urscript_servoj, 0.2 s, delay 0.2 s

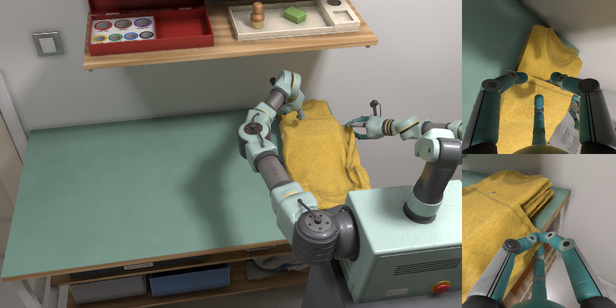R joints 82 36 -113 70 10 6 -152, 727 -150 809, 66 59 -46, 27 -77 -58, 1, tips 0 -6 148, 6 4 148, -11 7 148. L joints 86 16 -83 55 -121 72 -12, 747 76 895, 45 -27 -85, 72 -45 53, 44, tips 0 30 147, 26 -15 146, -26 -15 146. Torso joints 284. Base. Camera -551 503 1993, 70 -11 -70, -14 -99 1
servoj([1.4332, 0.6196, -1.9786, 1.2298, 0.1817, 0.1130, -2.6603]) # right
rq_move(253) # right
set_thumb([0.000, -0.006, 0.148]) # right
set_index([0.006, 0.004, 0.148]) # right
set_middle([-0.011, 0.007, 0.148]) # right
servoj([1.5029, 0.2831, -1.4407, 0.9601, -2.1131, 1.2570, -0.2147]) # left
rq_move(176) # left
set_thumb([0.000, 0.030, 0.147]) # left
set_index([0.026, -0.015, 0.146]) # left
set_middle([-0.026, -0.015, 0.146]) # left
set_torso([0.284])
set_base([0.000, 0.000, 0.0000])

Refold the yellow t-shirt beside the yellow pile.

servoj([1.4446, 0.6232, -1.9873, 1.2327, 0.1837, 0.1212, -2.6532]) # right
rq_move(185) # right
set_thumb([0.000, 0.025, 0.128]) # right
set_index([-0.026, -0.015, 0.118]) # right
set_middle([0.024, -0.014, 0.119]) # right
rq_move(175) # left
set_index([0.026, -0.015, 0.147]) # left
set_base([0.000, 0.000, 0.0002])
